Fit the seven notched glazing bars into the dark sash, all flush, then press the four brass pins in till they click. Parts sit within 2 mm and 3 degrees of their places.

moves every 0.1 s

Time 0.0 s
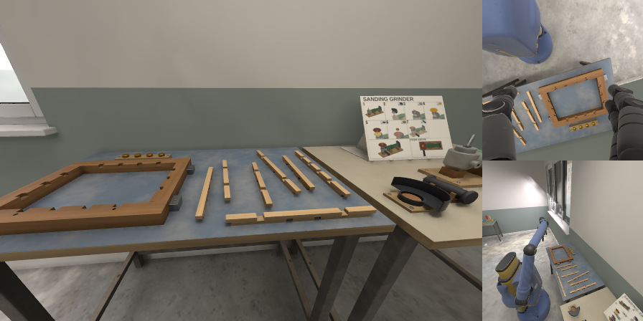C523 R406466298500600500404501527152t500408677i515590678m485590678e519434258 E516523

R500499499
R500498499
R500496499e500497500
R500492499e500493500
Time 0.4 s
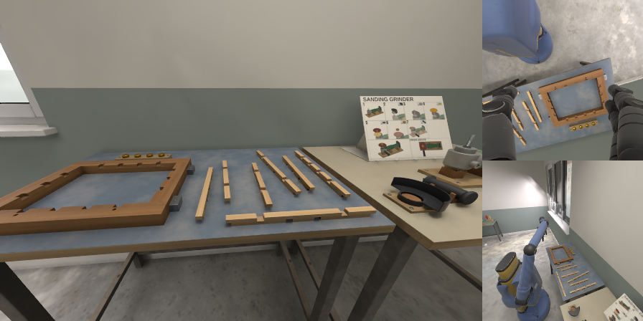C523 R406466298500600499404501527152t500408677i515590678m485590678e519434258 E516523

R500489498e500489500
R500486498e500486500
R500483499e500483500
R500479499e500480501
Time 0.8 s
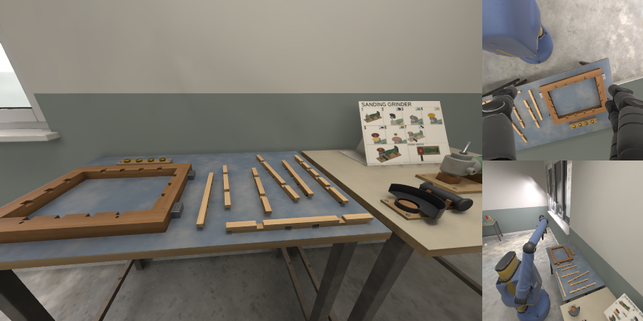C523 R406466298500600500404501527152t500408677i515590678m485590678e519435258 E516523

R500476499e500479501
R500474499e500480502
R500474499e500481503
R500476499e500480503
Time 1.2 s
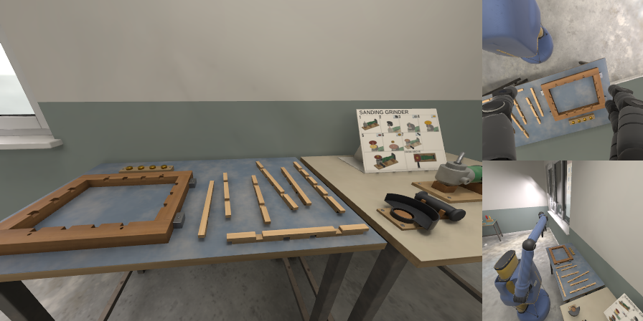C523 R406464298500600499404500528152t500408677i515590678m485590678e519435259 E516523

R500479498e500478501
R500478498e500478500
R500478498e500479500
R500477499e500479501
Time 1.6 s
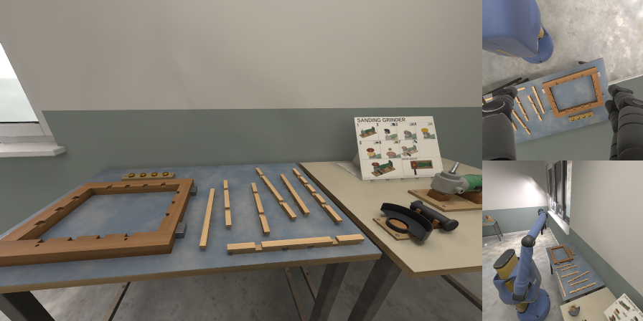C523 R406464298500600499404501527152t500408677i515590678m485590678e519434259 E516523

R500479499e500478500
R500478499e500478500
R500477498e500479501
R500478498e500479501
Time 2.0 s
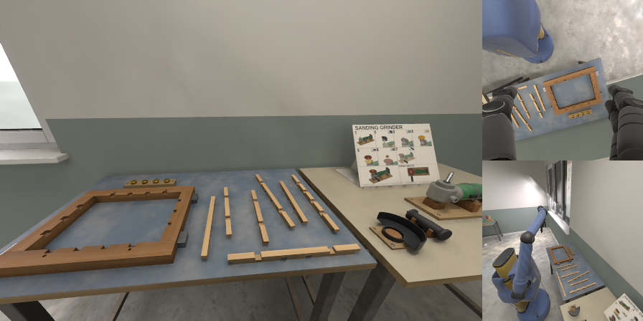C523 R406464298500600499404501527152t500408677i515590678m485590678e519435259 E516523

R500479499e500479500
R500477499e500479500
R500480498e500480500
R500480498e500479500
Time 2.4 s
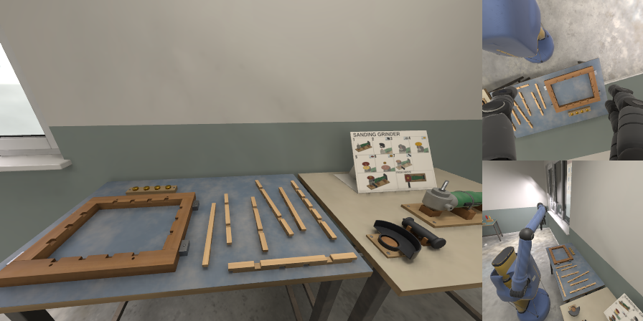C523 R406464298500600499404501527152t500408677i515590678m485590678e519434259 E516523

R500478499e500479501
R500477499e500479501
R500478499e500479501
R500479498e500479500
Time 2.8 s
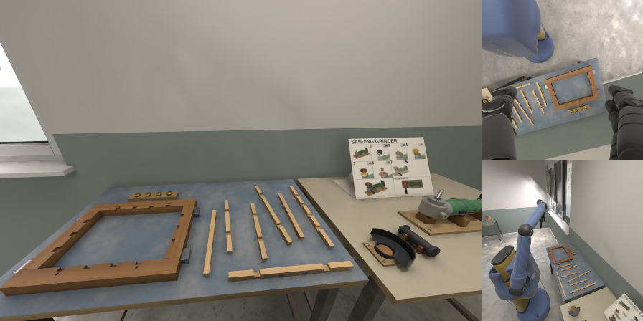C523 R406464298500600499404501527152t500408677i515590678m485590678e519436259 E516523

R500479498e500479500
R500477498e500479501
R500477499e500479501
R500477499e500479501
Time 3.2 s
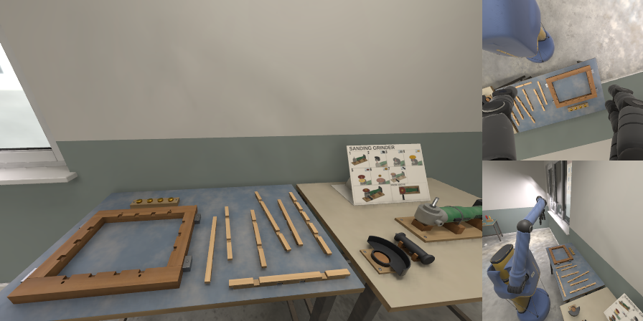C523 R406464298500600499404501527152t500408677i515590678m485590678e519434259 E516523

R500479498e500479500
R500479498e500478500
R500479498e500478500
R500478499e500479501
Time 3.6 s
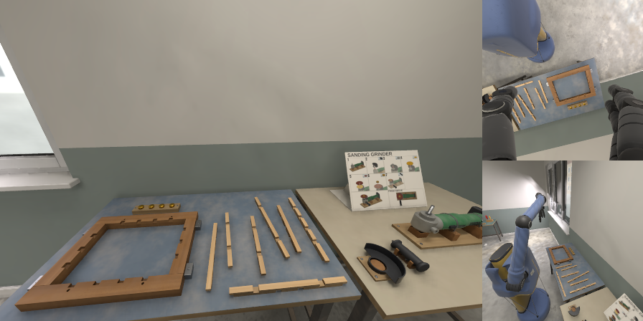C523 R406465298500600500404501527152t500408677i515590678m485590678e519435259 E516523

R500477499e500479501
R500476499e500479501
R500477498e500479501
R500479498e500479500
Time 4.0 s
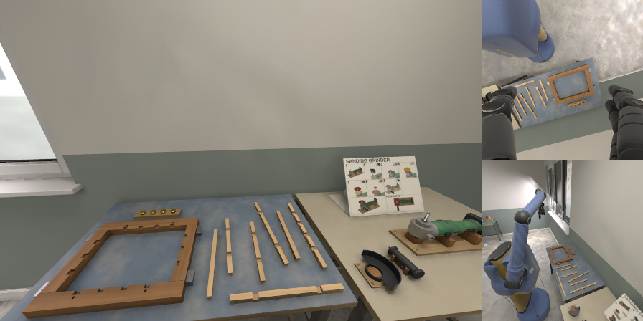C523 R406464298500600499404501527152t500408677i515590678m485590678e519434259 E516523

R500479498e500479500
R500479498e500479500
R500479499e500479501
R500478499e500479501
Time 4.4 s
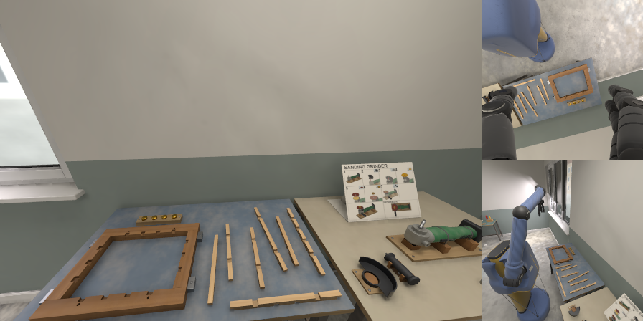C523 R406465298500600500404501527152t500408677i515590678m485590678e519435259 E516523

R500478499e500479501
R500478498e500478500
R500481498e501477498
R500485498e501479498
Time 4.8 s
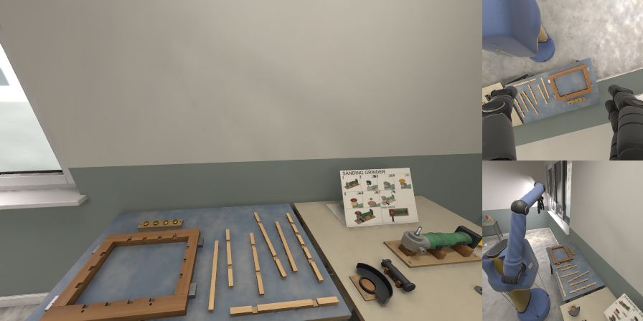C523 R406466298501600499404501527152t500408677i515590678m485590678e519435258 E516523

R500489498e500486499
R500492498e500493500
R500494499e500497501
Re500499501
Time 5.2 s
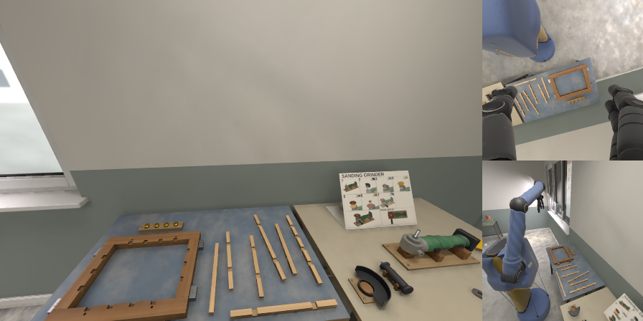C523 R406466298500600499404501527152t500408677i515590678m485590678e519434258 E516523

hold
hold
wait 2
R500499498 B498505500
B494512501
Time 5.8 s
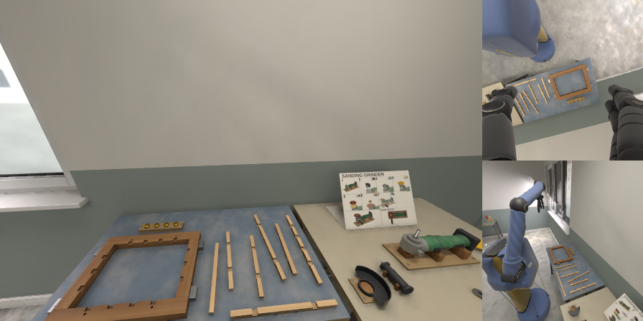C523 R406466298500600499404500527152t500408677i515590678m485590678e518434258 E516523

B490520502
B485529502
B481537502
B479543503
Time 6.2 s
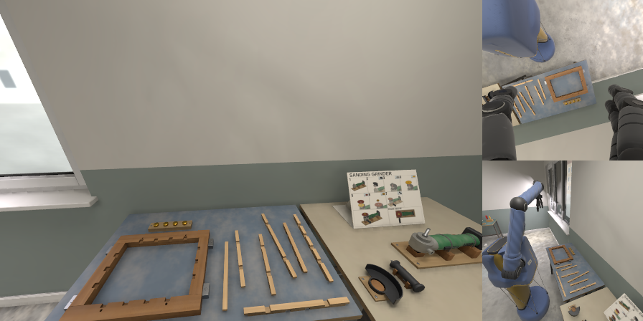C523 R405466297500600499404500527152t500408677i515590678m485590678e515434257 E516523

B476549504
B473554504
B470559504
B469561505
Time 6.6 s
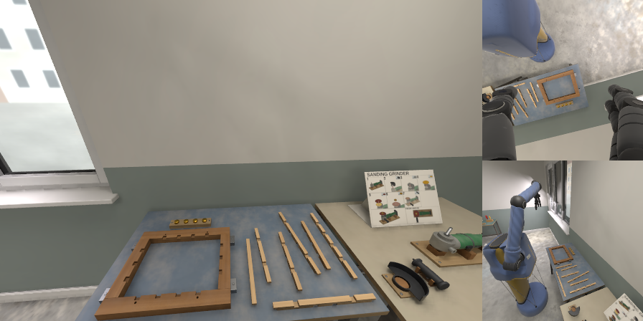C523 R406466297500600499404500527152t500408677i515590678m485590678e518434257 E516523

B468564505
B468565505
B468565505
B468563504
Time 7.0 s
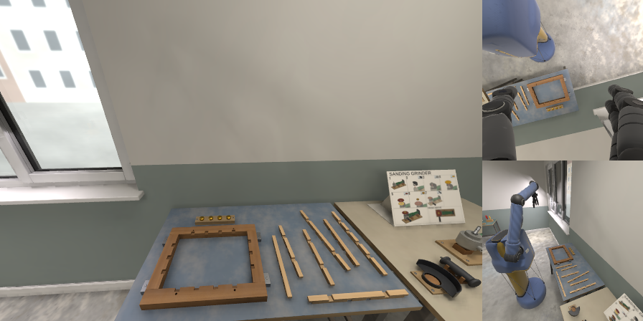C523 R406466298500600500404501527152t500408677i515590678m485590678e519434258 E516523

B470559504
B472557504
B474552504
B477545503
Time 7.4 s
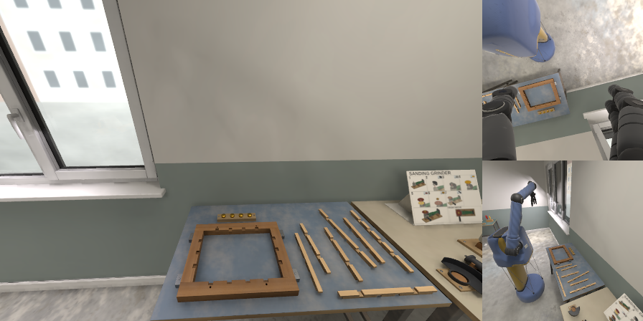C523 R406466298501600500404501527152t500408677i515590678m485590678e520434258 E516523

B481538503
B484532503
B488524502
B493515501
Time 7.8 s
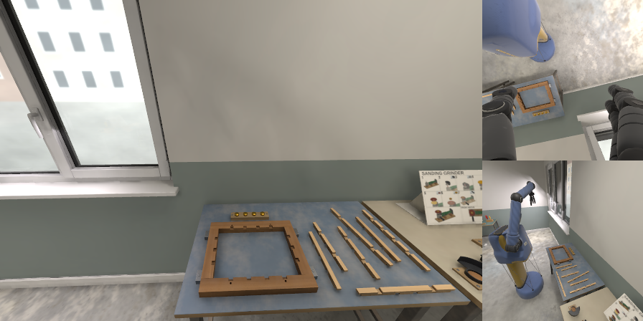C523 R406466298501600500404501527152t500408677i515590678m485590678e520434258 E516523

B497507500
hold
hold
hold
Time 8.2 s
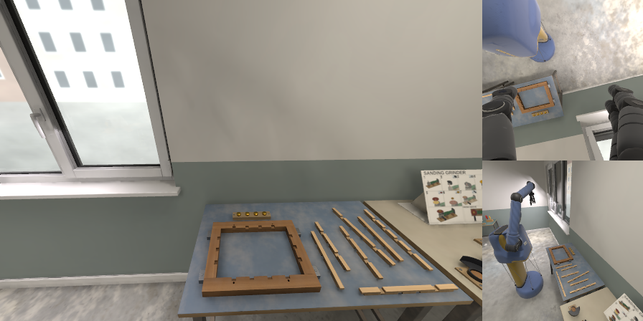C523 R406466298500600499404500527152t500408677i515590678m485590678e519434258 E516523

hold
R498499498 E499501
R500499498 E485517
E461544
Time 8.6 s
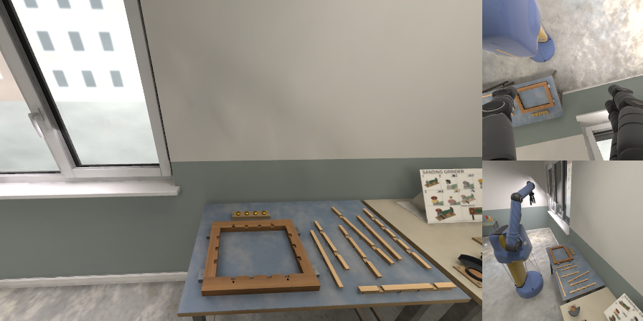C524 R405466297501600499404501526152t500408677i515590678m485590678e519434258 E516524

E436573
E423588
E431580
E454553
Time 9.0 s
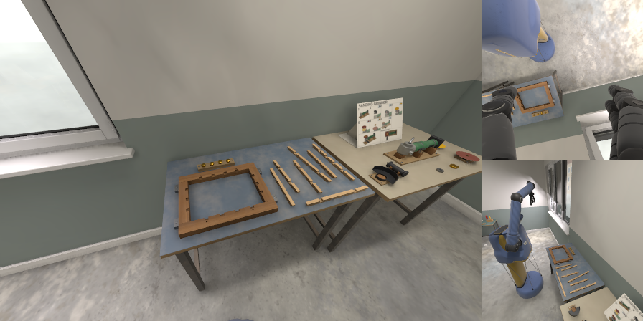C542 R390459270501600500400501499152t500408677i515590678m485590678e510427264 E500542

hold
hold
hold
hold
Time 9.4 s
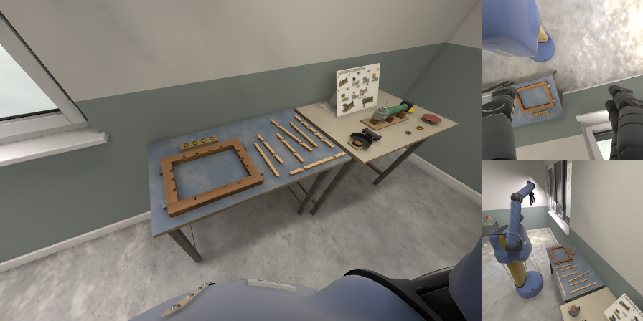C547 R387457262501600500400501491152t500408677i515590678m485590678e507425266 E495547

hold
hold
R506504506498507499500t500505500i500495500m500495500
R512509514496514498500t500512500i500488500m500488500
R518514523495520496500t500511500i500489500m500489500
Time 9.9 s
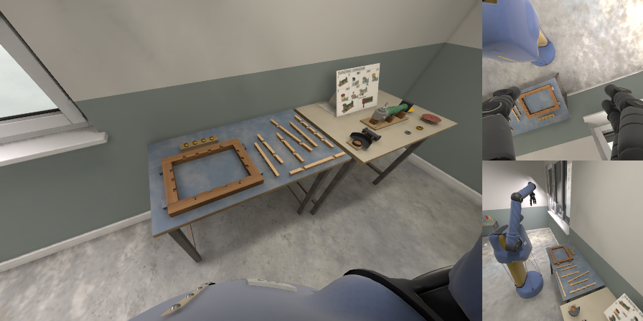C547 R390460266503600496400503504142t500417677i515581679m485581679e510425268 E495547

R522518527494524495500t500510499i500490499m500490499
R525520529494527495500t500507499i500490499m500490499
R527522530494529495500t500506500i500489500m500489500
R528523530494529494500t500506500i500488500m500488500
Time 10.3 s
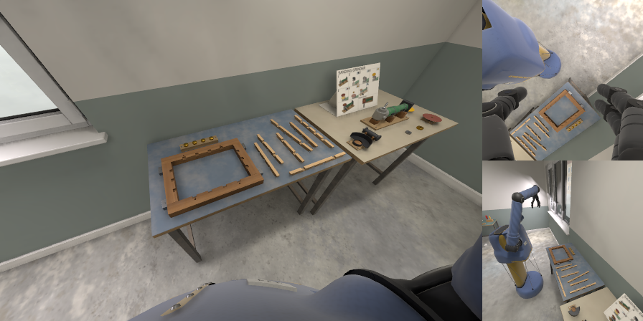C547 R399468277506599486408511538122t500426677i515570678m485570678e520423276 E495547

R529525530495530493500t500507500i500488500m500488500e530497514
R529526531496530493500t500508500i500488500m500488500e531497510
R530526530496530493500t500508500i500488500m500488500e531497510
R531526531497530493500t500508500i500488500m500488500e530498510
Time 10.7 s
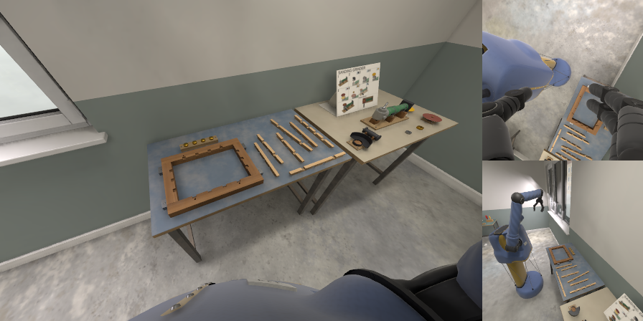C547 R412480290508596475435524572098t500435677i515555678m485555678e533422283 E495547

R532527532497530493500t500509500i500488500m500488500
R533527531498529493500t500509500i500488500m500488500
R534528531498530493500t500510500i500488500m500488500
R534528531498530493500t500510500i500488500m500488500
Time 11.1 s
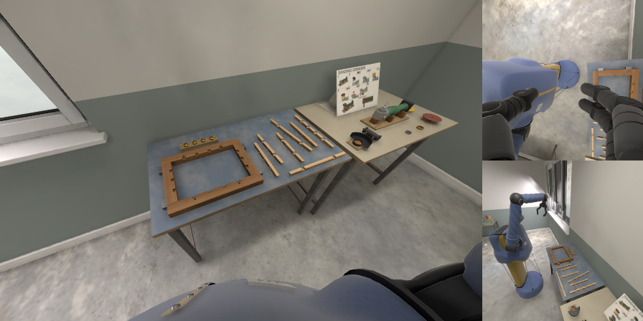C547 R427493306505594466480534592069t500447677i515539678m485539678e546422287 E495547

R534528531498530492500t500511500i500488500m500488500
R535529532498530492500t500512500i500488500m500488500
R535530531498530492500t500512500i500489500m500489500
R536530531499529492500t500512500i500495500m500495500
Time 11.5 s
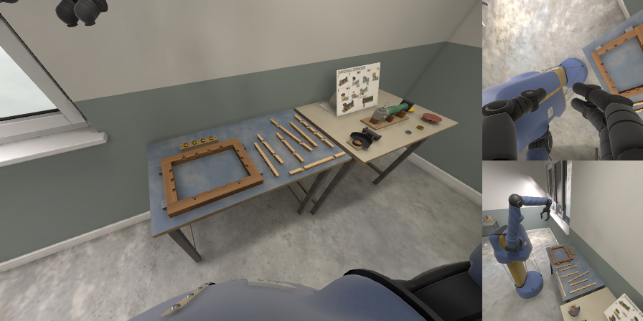C547 R442506320499592461525538589041t500462677i515525678m485525678e558424291 E495547

R537530531499530492500t500512500i500496500m500496500
R536530530499529492500t500512500
R537530531500529492500t500506498i500493498m500493498e523504504
R537530531500529492500t500503500i500499500m500499500e526508511
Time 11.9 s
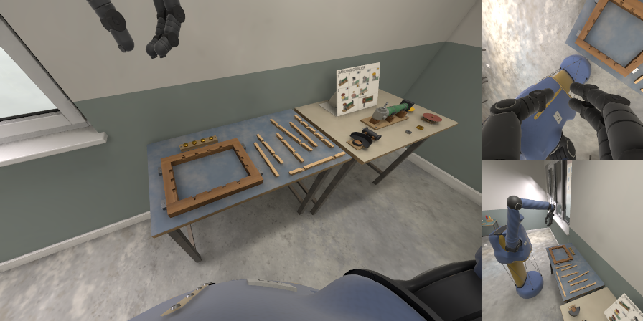C547 R458519334493592461564534568024t500474676i515520677m485520677e570425294 E495547

R537530530500528492500t500505499i500497499m500497499e530514521
R538531531500528491500t500513497i500492498m500492498e532520529
R538530531500527491500t500501500i500501500m500501500e533523533
R538530530500527491500i500504501m500504501e532526532
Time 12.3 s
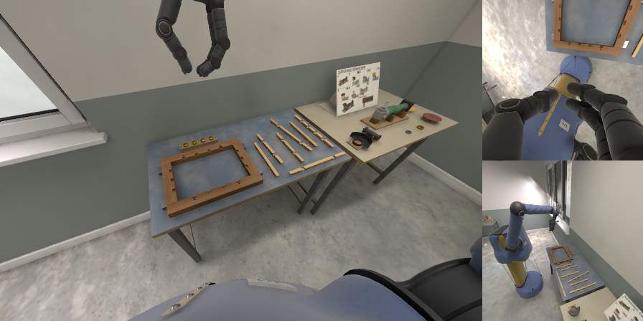C547 R475533347487592463590527535015t500480675i515518677m485518677e585434307 E495547

R537529529501527491500t500494502e529522524
R536529529501526491500e525520519
R536528529501525491500e525522520
R537529529501525492500e523521517
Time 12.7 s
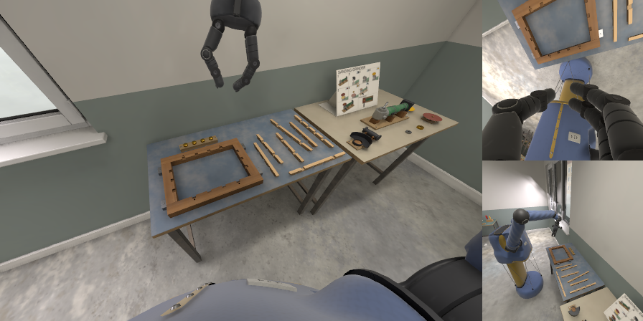C547 R489545359485593467599517502023t500476676i515522678m485522678e598445317 E495547

R537529530500525492500
R537528530501525492500
R536528530501525492500e521525517
R536528530501524492500e520526518
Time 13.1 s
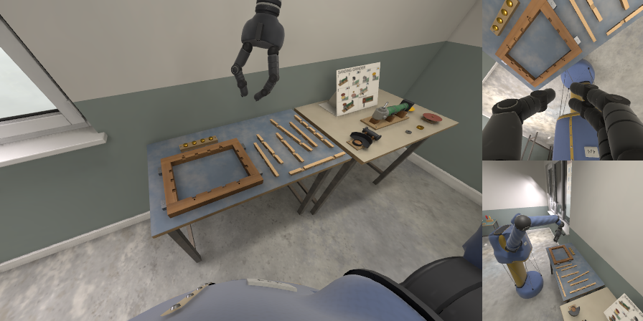C547 R507559374484595473592505462023t500476676i515522678m485522678e608454323 E495547

R537529532501524492500
R536527531501523492500e516524515
R536527531501523492500e518530518
R535528531501523493500
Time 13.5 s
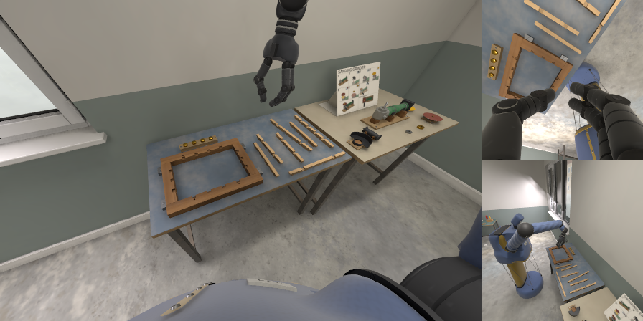C547 R523571387486597478574496433023t500476676i515522678m485522678e616465329 E495547

R535529531501523493500
R535528531501522493500
R535527532501522493500
R534527532501522494500e507517511
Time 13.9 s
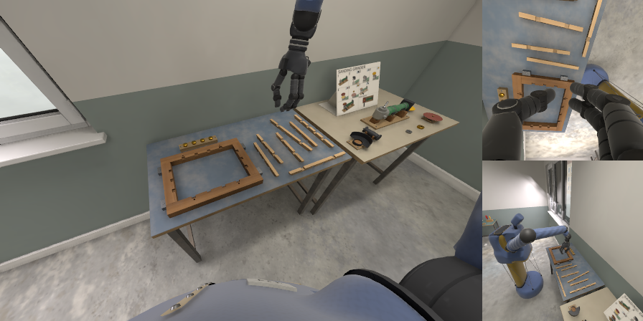C547 R538584401489598482548489413023t500476676i515522678m485522678e621474334 E495547

R535528532501522494500
R535529532502522494500
R535529532502522494500
R535528532502522495500
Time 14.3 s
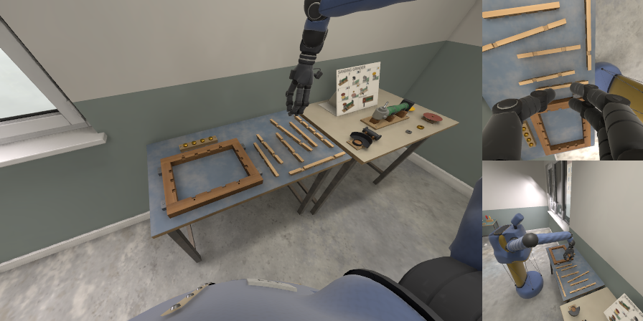C547 R554598414491599485517487402023t500476676i515522678m485522678e624482338 E495547

R535528533502522495500e504522512
R535528533502522496500e502522513
R534528533502522496500
R534528533502522496500
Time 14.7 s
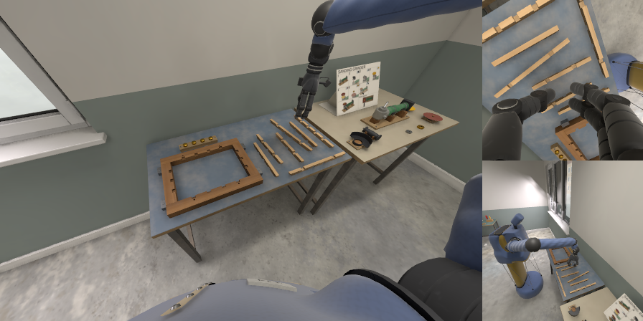C547 R567609426493599488488488402023t500476676i515522678m485522678e626491342 E495547

R535529533502522496500e505534516
R536529534503522497500e507539516
R536528533503522497500e505536514
R536528532503522497500e501532514
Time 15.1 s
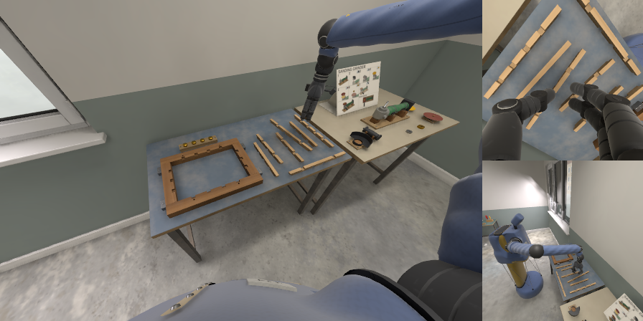C547 R584623442495600492453491412023t500476676i515522678m485522678e628504348 E495547

R535528532503522497500e497529515
R535528531503522497500
R533526530504522497500
R531525527504521498500
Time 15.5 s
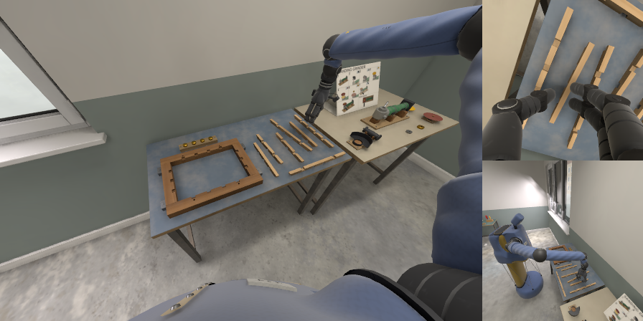C547 R600636455497600496427495432023t500476676i515522678m485522678e627516353 E495547

R527522524503520498500
R521519519502519499500
R514515515502517499500
R508510511502513500500
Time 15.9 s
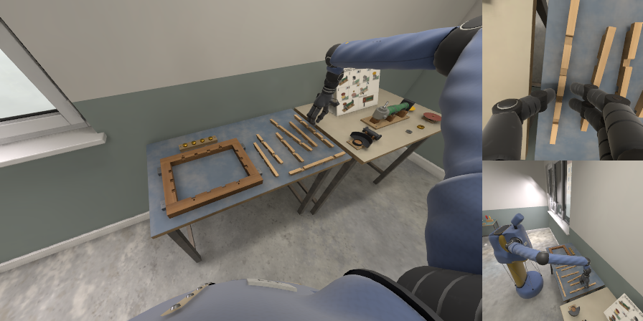C547 R608644461498600498413497451023t500476676i515522678m485522678e625525357 E495547

R502505507501510500500
R499501503
hold
hold
hold
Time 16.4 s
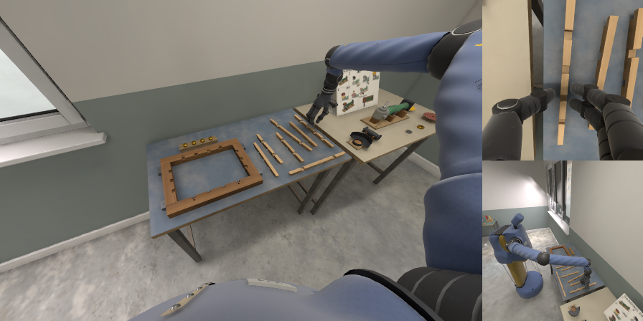C547 R609646464497600499409497459023t500476676i515522678m485522678e624528358 E495547

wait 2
R499498498
R498497498
R498496498
hold
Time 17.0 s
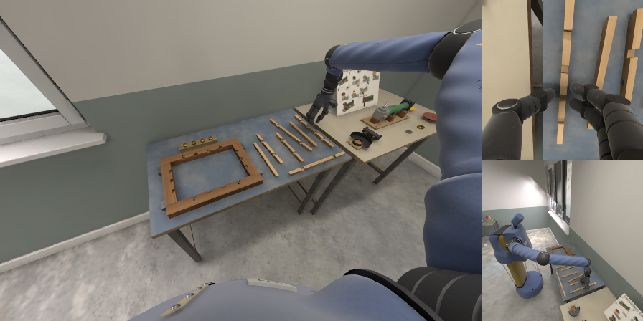C547 R608646464497600499409497459023t500476676i515522678m485522678e624528358 E495547

hold
R499501498
R498514496
R498527493499501500500
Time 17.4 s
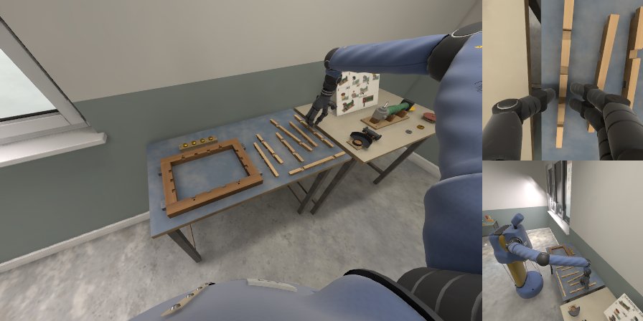C547 R608650463497600498409497459023t500476676i515522678m485522678e625529358 E495547

R499527494e499528506
R499518498
R499511499
R498506498
